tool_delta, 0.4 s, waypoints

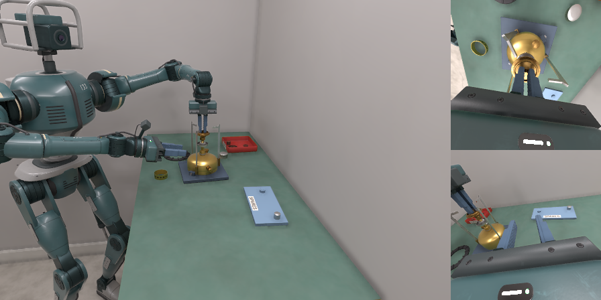R -139 388 917, 90 21 38, 38 0 -92, 40. L -82 391 1157, 0 100 0, 99 0 17, 8. Base. Camera 590, 1 38 92, 100 -4 0

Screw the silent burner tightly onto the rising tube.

R500500500500500500500 L500500502500500500492 B500500500
